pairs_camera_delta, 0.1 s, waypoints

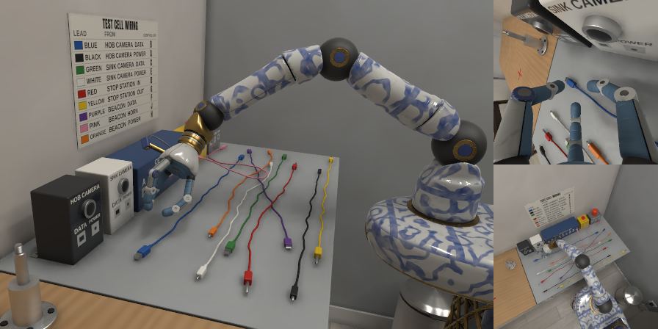R -195 85 836, -41 81 -42, 28 55 79, 40, tips 0 -28 146, 24 14 146, -24 14 146. Base. Camera 433, 7 -95 -32

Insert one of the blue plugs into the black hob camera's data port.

position x=-6 y=+14 z=-25 rotation rx=+0.2 ry=-4.9 rz=-1.5 thumb thumb_x=+0 thumb_y=+0 thumb_z=+0 index index_x=+0 index_y=+0 index_z=+0 middle middle_x=+0 middle_y=+0 middle_z=+0 | base forward=+0 left=+0 turn_left=+0.0
